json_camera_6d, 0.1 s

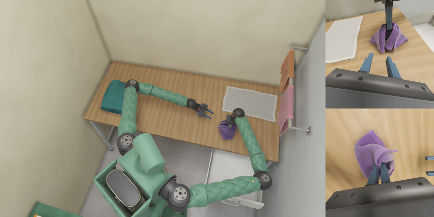R 540 137 1973, -11 47 88, -93 -36 8, 8. L 408 59 2030, 85 47 24, -45 88 -14, 38. Base. Camera 2698, -10 -53 -84
{"right": {"position": [0.540, 0.137, 1.973], "rotation": [-0.348, 0.809, -0.475, -0.931, -0.356, 0.076], "gripper": 0.008}, "left": {"position": [0.408, 0.059, 2.030], "rotation": [0.280, -0.007, -0.960, -0.447, 0.884, -0.137], "gripper": 0.038}, "base": [0.000, 0.000, 0.000]}

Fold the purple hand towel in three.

{"right": {"position": [0.540, 0.137, 1.974], "rotation": [-0.347, 0.811, -0.472, -0.929, -0.364, 0.059], "gripper": 0.004}, "left": {"position": [0.417, 0.063, 2.034], "rotation": [0.333, -0.157, -0.930, -0.382, 0.879, -0.285], "gripper": 0.038}, "base": [0.000, 0.000, 0.000]}
